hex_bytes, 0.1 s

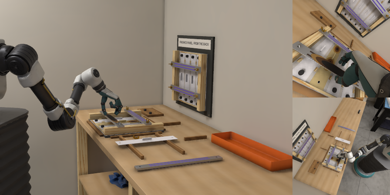R -179 430 1916, -1 100 0, 93 1 36, 42, tips 15 18 124, 24 75 125, 7 75 125, -10 40 66, -21 39 59. Base. Camera 509, 0 18 98, 100 -1 0

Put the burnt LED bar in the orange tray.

8037FC806800800800900800800800800800800800800800800800800800800800800800800
